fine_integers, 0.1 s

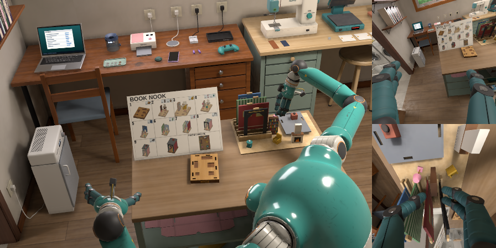R 347 -615 1003, 27 20 -94, -59 81 0, 30, tips 0 -24 146, 12 23 146, -12 23 146. L 463 360 1271, 62 -66 -42, -78 -56 -26, 126, tips 0 75 145, 12 -74 147, -12 -74 147. Base. Camera -247 941 2152, 47 -65 -59, -83 -55 -7
34677,-61487,100318,-8665,26772,1541,3016,0,-2415,14564,1152,2311,14642,-1152,2312,14642,46314,36042,127103,20722,-12895,14978,12610,0,7515,14544,1152,-7409,14652,-1151,-7409,14652,0,0,0

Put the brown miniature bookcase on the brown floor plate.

34706,-61465,99831,-8555,26429,1684,3069,0,-2459,14595,1151,2337,14638,-1151,2336,14638,46357,36035,127079,20730,-12893,14970,12610,0,7516,14544,1152,-7410,14652,-1152,-7410,14652,-2,1,0
